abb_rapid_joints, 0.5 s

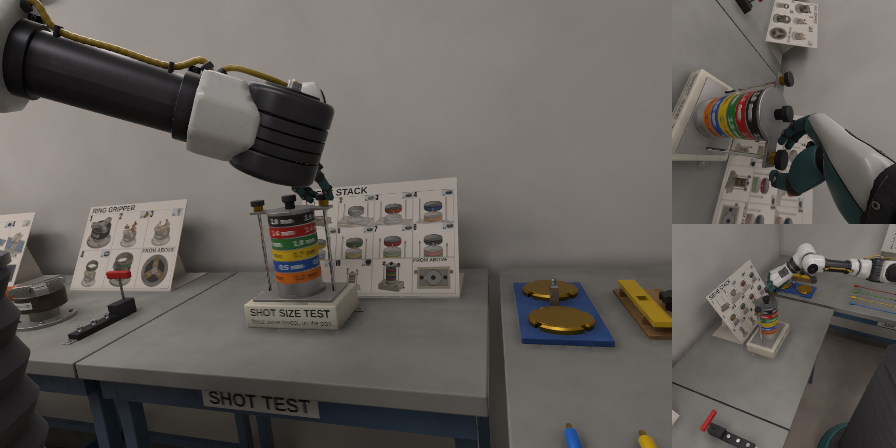R joints 7 67 102 60 -54 -37, 504 -534 277, 34 -44 -83, 78 62 -1, 40, tips 15 19 124, 23 74 125, 6 75 125, -10 40 66, -21 39 59. Torso joints 446. Base. Camera -421 -513 367, 98 -5 -17, -7 -99 -11
MoveAbsJ [6.9,66.8,101.6,59.6,-54.2,-37.3], vmax, fine, tool0;
g_MoveTo 40.5;
Set_thumb [15.0,18.9,124.1];
Set_index [23.3,73.9,124.9];
Set_middle [6.4,74.8,125.3];
Set_ring [-10.2,40.4,65.9];
Set_little [-21.4,38.9,59.3];
Set_torso [445.7];
Set_base [0.0,0.0,0.0];

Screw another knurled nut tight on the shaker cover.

MoveAbsJ [26.8,62.6,77.0,94.1,-77.8,-96.4], vmax, fine, tool0;
g_MoveTo 37.7;
Set_thumb [15.0,21.9,124.1];
Set_index [23.3,71.4,124.9];
Set_middle [6.4,71.8,125.3];
Set_ring [-10.3,39.9,65.9];
Set_little [-21.1,39.0,59.4];
Set_base [-0.1,0.0,0.0];
